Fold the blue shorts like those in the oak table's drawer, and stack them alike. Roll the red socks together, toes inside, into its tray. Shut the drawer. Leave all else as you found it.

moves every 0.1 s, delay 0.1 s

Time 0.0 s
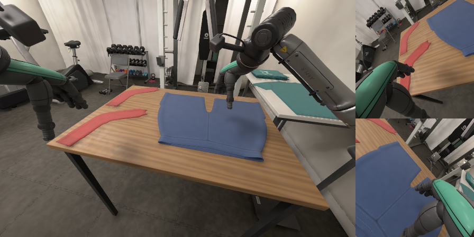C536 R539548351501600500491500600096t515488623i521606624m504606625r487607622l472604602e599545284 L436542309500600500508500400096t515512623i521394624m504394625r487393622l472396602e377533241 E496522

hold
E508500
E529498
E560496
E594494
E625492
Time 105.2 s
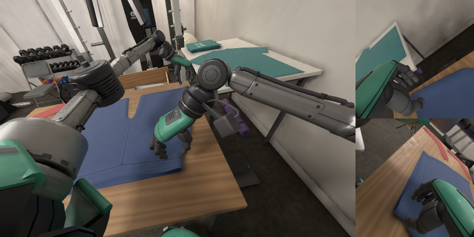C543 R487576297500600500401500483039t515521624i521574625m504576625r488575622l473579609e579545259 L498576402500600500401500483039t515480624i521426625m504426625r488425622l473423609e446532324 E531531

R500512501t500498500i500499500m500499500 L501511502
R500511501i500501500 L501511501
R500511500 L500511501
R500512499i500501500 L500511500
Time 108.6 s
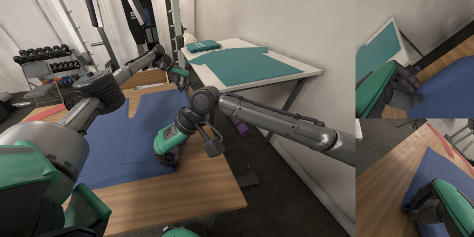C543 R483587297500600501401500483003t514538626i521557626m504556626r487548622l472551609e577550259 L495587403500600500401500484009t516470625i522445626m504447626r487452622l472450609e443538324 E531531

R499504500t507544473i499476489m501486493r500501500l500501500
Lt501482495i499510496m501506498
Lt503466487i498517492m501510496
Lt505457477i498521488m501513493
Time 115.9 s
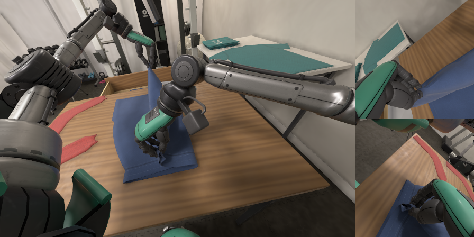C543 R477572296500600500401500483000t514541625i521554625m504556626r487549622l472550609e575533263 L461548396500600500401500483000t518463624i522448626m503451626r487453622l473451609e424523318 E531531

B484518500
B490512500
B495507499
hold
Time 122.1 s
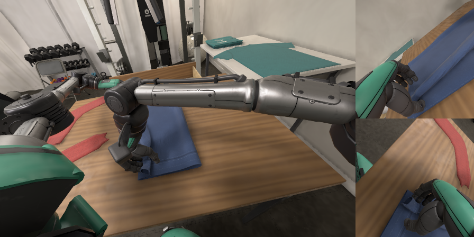C543 R466583293535594506408535485044t515517624i521576626m504577625r488577621l472579609e549523267 L419583389540591507410541485044t515483625i521424625m504423625r488423622l472421609e408542311 E531531

R499487500500500503500 L495492499500500501500
R500480500500500505500 L492486498500500502500
R501478501499501506500 L492483497500500503500
R502477502499504507500 L492481496499500504500
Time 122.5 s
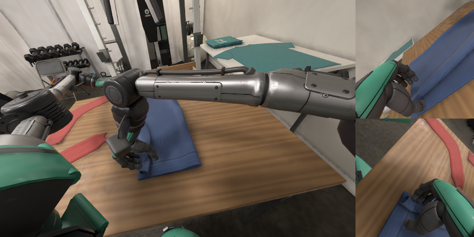C543 R465577294529596505406529485044t515517624i521576626m504577625r488577621l472579609e552522267 L416579389538592506409539485044t515483625i521424625m504423625r488423622l472421609e407539310 E531531

R503477503500506507500 L494480496499500505500
R506478504500507508500e517491496 L496480495499500506500
R509480506500508508500e518485494 L497479494500500506500
R511481508500508508500e520487493 L499479493499500506500
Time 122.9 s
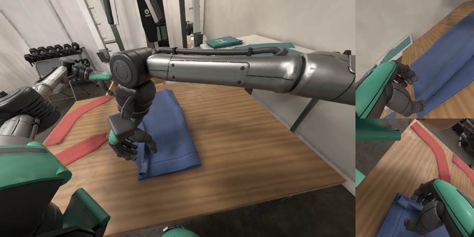C543 R468567296518598502402518495044t515517624i521576626m504577625r488577621l472579609e559518265 L414570386530595505406530484044t515483625i521424625m504423625r488423622l472421609e402536306 E531531

R513482509500508507500e521489492 L500479492499500506500
R516484510499507507500e520490492 L502480491499500506500
R517486511499507507500e520493492 L503480491500500506500
R515490509500506506500e518500494 L503483492500500505500
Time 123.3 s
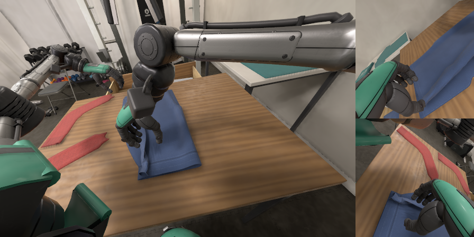C543 R473561300509600500401509504044t515517624i521576626m504577625r488577621l472579609e567514262 L414563383523597504404523484044t515483625i521424625m504423625r488423622l472421609e397533302 E531531

R512494507500504505500e515502495 L503487493499500503500
R507497504e507502498 L502493496
hold
hold
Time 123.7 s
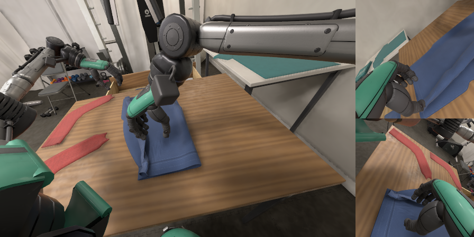C543 R476560302505600500400505508044t515517624i521576626m504577625r488577621l472579609e571515261 L415560382520598503403520484044t515483625i521424625m504423625r488423622l472421609e396532300 E531531

hold
hold
R499500502500499502500t500495500i500505500m500505500r500505500l500506500
R498500505500498505500t500489500i500511500m500511500r500511500l500511500
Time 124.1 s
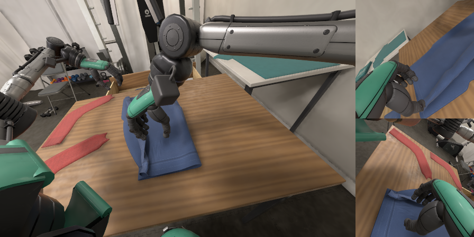C543 R476560302504600500400504507046t515516624i521577626m504578625r488578621l472580609e571516261 L415560382520598503403520484044t515483625i521424625m504423625r488423622l472421609e396533301 E531531

R496502507500496508500t500488500i500512500m500512500r500512500l501509500
R494504508500495510500e501513503
R493506508500494511500m500503500l500502499e500513503
R493508508500494512500e501518503
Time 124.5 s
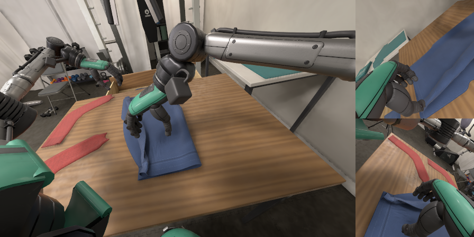C543 R473561305491600499400491501069t515505624i521589626m504589625r488590621l473589609e571521262 L415560382520598503403520484044t515483625i521424625m504423625r488423622l472421609e396532301 E531531

R493511506499494513500
R493513506499494513500l500501500
R493514505500494512500
R493515504500494512500
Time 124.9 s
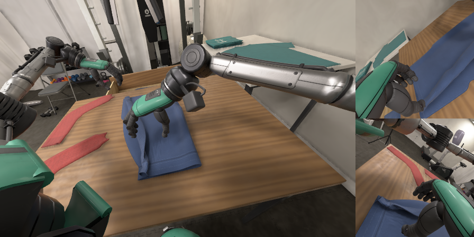C543 R469567308472596496404472491070t515504624i521589626m504589625r488590621l472592608e571533263 L415560381520598503403520484044t515483625i521424625m504423625r488423622l472421609e396532300 E531531

R493517502500494512500
R493519501500494511500e496525500
R493522501500496508500e495515500
R493525500e494511501
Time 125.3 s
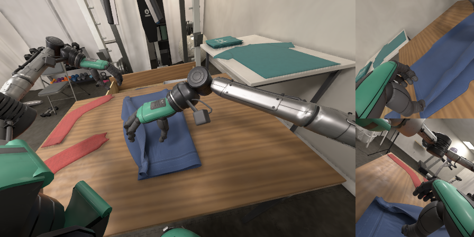C543 R465575308460591494410459485070t515504624i521589626m504589625r488590621l473591608e570543263 L415560382520598503403520484044t515483625i521424625m504423625r488423622l472421609e396533300 E531531

R493523499e495510500
R494520498500500500500e496510500
R497511499
hold
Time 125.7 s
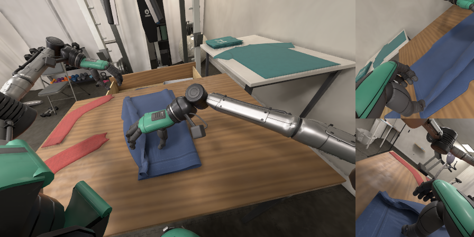C543 R463581308460591493410459485070t515504624i521589626m504589625r488590621l473591608e568547263 L415560381520598503403520484044t515483625i521424625m504423625r488423622l472421609e396532300 E531531

hold
hold
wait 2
R494501499
R488502498
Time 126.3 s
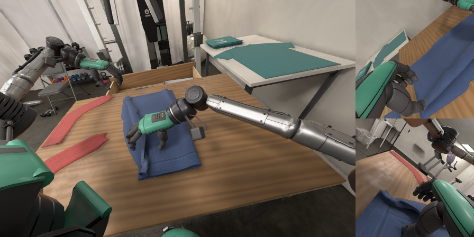C543 R462582307460591493410459485070t515504624i521589626m504589625r488590621l473591608e568547263 L415560382520598503403520484044t515483625i521424625m504423625r488423622l472421609e396532300 E531531

R485503497
R485502497
R485501496
R484500496
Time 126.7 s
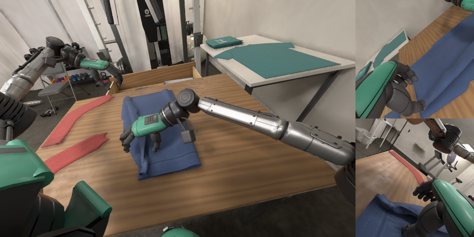C543 R457582306460591493410459485070t515504624i521589626m504589625r488590621l473591608e564547265 L415560382520598503403520484044t515483625i521424625m504423625r488423622l472421609e396532300 E531531

R484499497
R484499497
R484500496
R485500495e490496503
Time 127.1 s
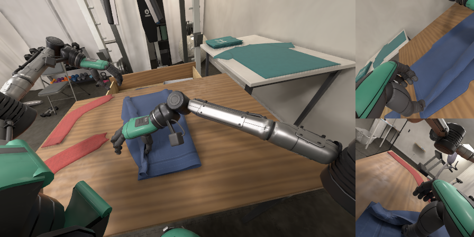C543 R449582305460591493410459485070t515504624i521589626m504589625r488590621l473591608e559547266 L415560382520598503403520484044t515483625i521424625m504423625r488423622l472421609e396532300 E531531

R485500494
R486499493
R487500490t500501500
R488500489
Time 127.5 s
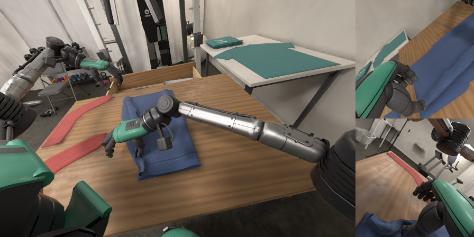C543 R445582302460591493410459485070t515504624i521589626m504589625r488590621l473591608e556546266 L415560382520598503403520484044t515483625i521424625m504423625r488423622l472421609e396532301 E531531

R490500487
R493500487
R497500486
R501500486
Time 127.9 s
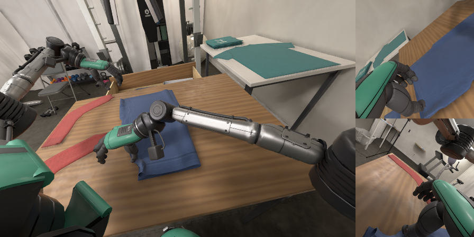C543 R442582297460591494410459485070t515505624i521589626m504589625r488590621l473591608e556546266 L415560382520598503403520484044t515483625i521424625m504423625r488423622l472421609e396532301 E531531

R503500486
R505500485
R505499484e511503497
R505499483
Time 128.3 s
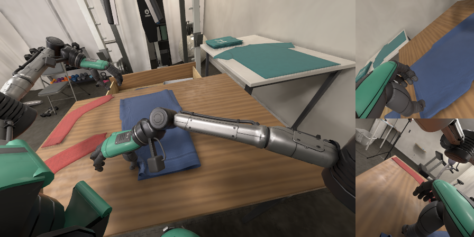C543 R443583291459591494410459485069t515505624i521589626m504589625r488590621l473591608e561546266 L415560382520598503403520484044t515483625i521424625m504423625r488423622l472421609e396532301 E531531

R502498482
R501498482
R500496485
R500495489500500499500e503497500
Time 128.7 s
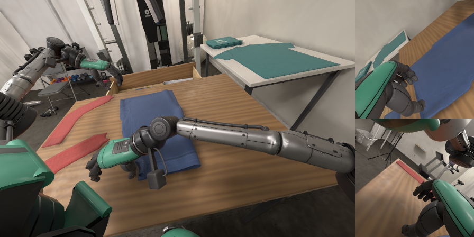C543 R444581284459591494410459485069t515505624i521589626m504589625r488590621l473591608e564545265 L415560382520598503403520484044t515483625i521424625m504423625r488423622l472421609e396532301 E531531

R500493494500500497500
R500492498500500495500
R501489501501500494500
R503487503501500494500
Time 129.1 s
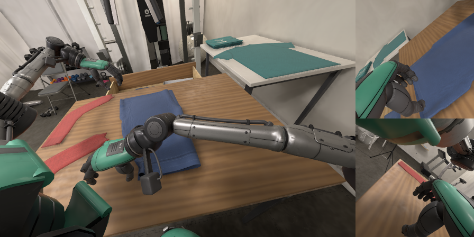C543 R444579283465593494408464485069t515505624i521589626m504589625r488590621l473591608e563540266 L415560382520598503403520484044t515483625i521424625m504423625r488423622l472421609e396532300 E531531

R506485505501500494500
R507484506501500494500
R509482508501500495500
R509482509501499495500
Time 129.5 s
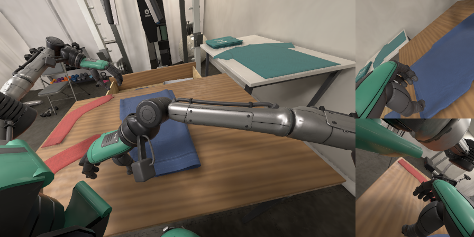C543 R447573285472596496405472484069t515505624i521589626m504589625r488590621l473591608e563533266 L415560382520598503403520484044t515483625i521424625m504423625r488423622l472421609e396532301 E531531

R507488507
hold
hold
hold
R503500502500500501500
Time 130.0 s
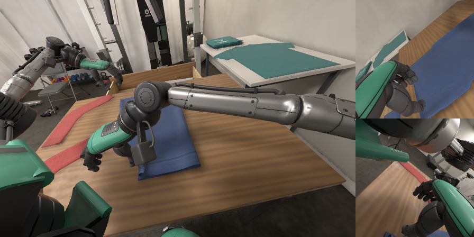C543 R449570287475597496405475484069t515505624i521589626m504589625r488590621l473591608e563532266 L415560382520598503403520484044t515483625i521424625m504423625r488423622l472421609e396532301 E531531

R506500504499500503500
R510500507499501506500
R513501509499500508500e515516495
R515501509499500509500
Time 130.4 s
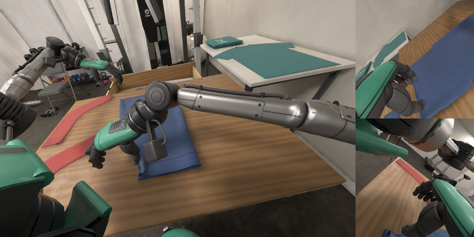C543 R453570290467594495407466484069t515505624i521589626m504589625r488590621l473591608e567536265 L415560382520598503403520484044t515483625i521424625m504423625r488423622l472421609e396533301 E531531

R515501508498500508500
R516504507499500506500
R516507507499500504500
R516513506
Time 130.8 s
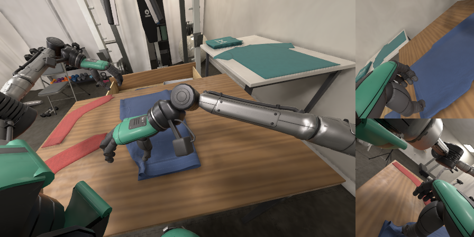C543 R459572294459591493410459485069t515505624i521589626m504589625r488590621l473591608e573544262 L415561382520598503403520484044t515483625i521424625m504423625r488423622l472421609e396533301 E531531

R515518505
R509521503
R503520502e501508499
R497517500
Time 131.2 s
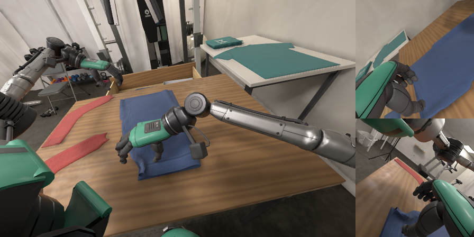C543 R462580295459591493410459485069t515505624i521589626m504589625r488590621l473591608e575549260 L415560381520598503403520484044t515483625i521424625m504423625r488423622l472421609e396532301 E531531

R495513500
R492507499
R489503498
R487501497
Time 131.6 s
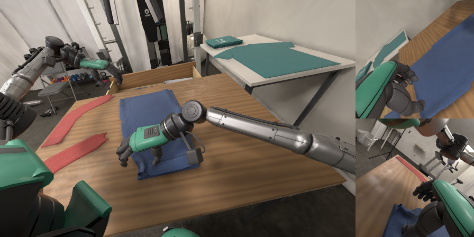C543 R459582294459591493410459485070t515504624i521589626m504589625r488590621l473591608e572550261 L415560381520598503403520484044t515483625i521424625m504423625r488423622l472421609e396532301 E531531

R486502497
R486502498t501500500
R486501497
R485501497
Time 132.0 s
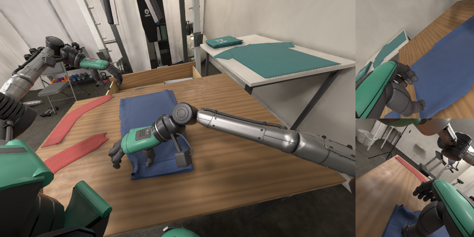C543 R454582294460591493410459485071t515503624i521589626m504589625r488590621l473591608e568549263 L415560381520598503403520484044t515483625i521424625m504423625r488423622l472421609e396532301 E531531

R484502497
R484502497t501502501
R485501496
R487502497e491497503
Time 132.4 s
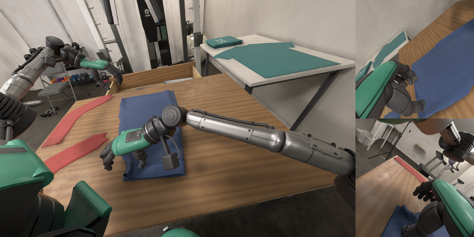C543 R448582292460591493410459485071t515503625i521589626m504589625r488590621l473591608e564549264 L415560381520598503403520484044t515483625i521424625m504423625r488423622l472421609e396532301 E531531

R488502498t501502500e491497503
R490500499e492498502
R491497499e493500502
R492491500
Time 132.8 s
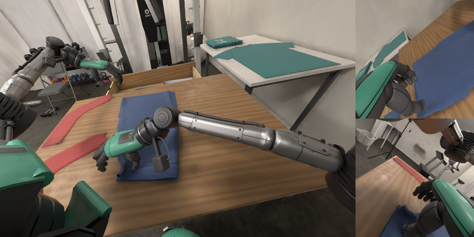C543 R444582292460591493410459485070t515504625i521589626m504589625r488590621l473591608e561547265 L415560382520598503403520484044t515483625i521424625m504423625r488423622l472421609e396532301 E531531

R494486501
R495481502501502499500
R496480503500504497500t499500500
R498478505500507495500
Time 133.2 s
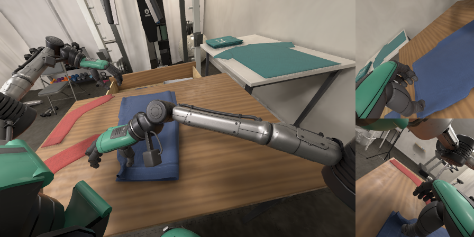C543 R442575293461592494409461487069t515505625i521589626m504589625r488590621l473591608e559543266 L415560381520598503403520484044t515483625i521424625m504423625r488423622l472421609e396532300 E531531

R501478508500509493500t500499500
R505478510501510492500t500499500
R508480511501511492500e502462498
R513483513500511493500e505466496
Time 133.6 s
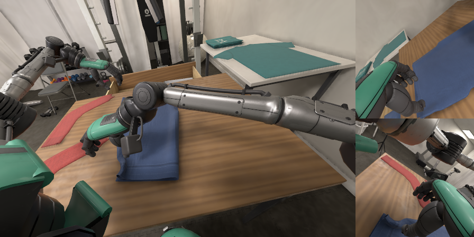C543 R444567297471596499404471500070t515504625i521589626m504589625r488590621l473591608e559529267 L415560381520598503403520484044t515483625i521424625m504423625r488423622l472421609e396532300 E531531

R516487513500510493500
R517491513500508494500
R515494510500506495500
R510497507
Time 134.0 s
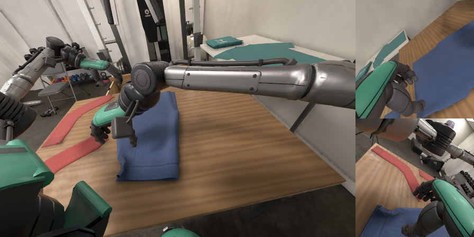C543 R451563302480598502403479512070t515504625i521589626m504589625r488590621l473591608e561520265 L415560382520598503403520484044t515483625i521424625m504423625r488423622l472421609e396532300 E531531

hold
hold
hold
hold
R504500500500502500500t500502500i500498500m500497500r500497500l500496501 L504499498500499501500t500503500i500498500m500498500r500497500l500498500
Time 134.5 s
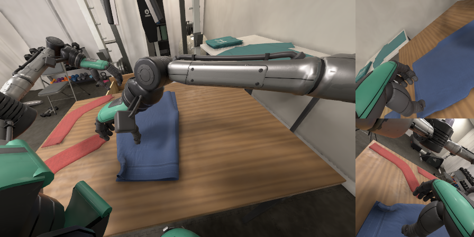C543 R452563303480598502403480512070t515504625i521589626m504589625r488590621l473591608e562520265 L415560382520598503403520484044t515483625i521424625m504423625r488423622l472421609e396532301 E531531

R509500500500504500500t500504500i500496500m500495500r500495500 L509499497t500508500i500492500m500492500r500492500l500493500
R515499501499506500500 L514499495499498500500l501495500
R520499502499508500500t500501500i500501500m500499500l500499500 L519500494499497500500
R525498503499510499500t500510500i500495500m500497500 L523500493499496501500l500498500
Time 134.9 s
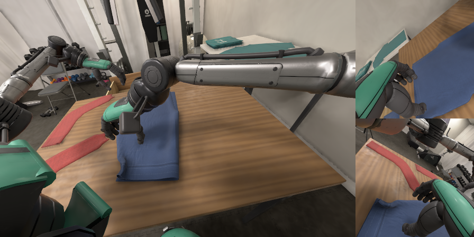C543 R458563304480598503404480521063t515508625i521587626m504585625r488585621l473587609e567518263 L422560380519598503404519480059t515490625i521416625m504416625r488415622l473415609e393533297 E531531

R528498504499512499500t500501500i500498500m500499500e522483487 L526499493499495501500
R532498504498513500500t500507500i500496500m500497500e522481485 L529499491499494500500
R534498504498514500500t500497500i500501500m500501500e523480483 L532500490499494500500
R537498504498515500500e523480480 L535499490498494500500
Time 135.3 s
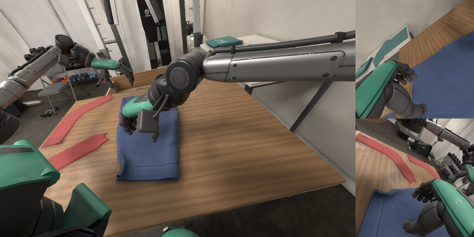C543 R470563305481598504409481537055t515513625i521583626m504583625r488585621l473587609e576511257 L432560377518598503405518473060t515491625i521416625m504416625r488415622l472413609e390533293 E531531

R538499504498515500500e521480479 L536500490498494501500
R539498505498516500500e519480478 L537499490498493501500
R539497505498516499500e518481477 L536499489499493501500
R538498504498516499500e515483478 L536499488499493500500
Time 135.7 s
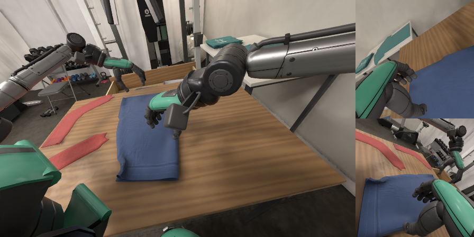C543 R485563308482598506419482557059t515510625i521584626m504584625r488585621l473587609e585503248 L447560373516599501408515464060t515491625i521416625m504416625r488415622l472413609e388532291 E531531

R538499505498516499500e514483477 L536499489498493500500
R539498505498516500500e512484477 L537499490498494500500
R539499505497516500500e512486477 L537500490498494501500
R539498505497516500500e510487478 L537499489499493501500
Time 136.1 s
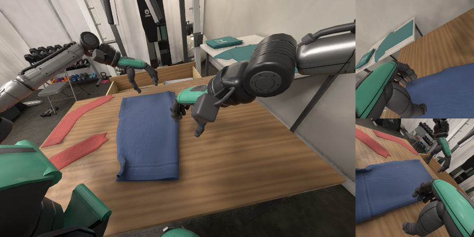C543 R501562310484598506434485574059t515510625i521584626m504584625r488585621l473587609e590496238 L462560369515599500412514455060t515491625i521416625m504416625r488415622l472413609e389532292 E531531

R539498505498516499500e508488479 L537498489499493501500
R539498504498515499500e507489480 L537499489499493500500
R539499505498515499500 L537500490498493500500
R539498505498516499500 L537499490498493501500
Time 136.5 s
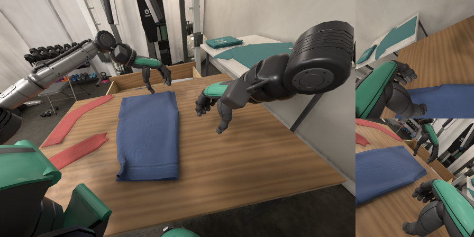C543 R519562313486599506454488588059t515510625i521584626m504584625r488585621l473587609e594492230 L479560365514599499417511445060t515491625i521416625m504416625r488415622l472413609e392533296 E531531

R539499505498516499500 L537500490498494501500
R539499505498516500500 L536499489498494501500
R539499505498516500500 L536500489498493501500
R538499504497516499500e510504488 L537499490499493501500
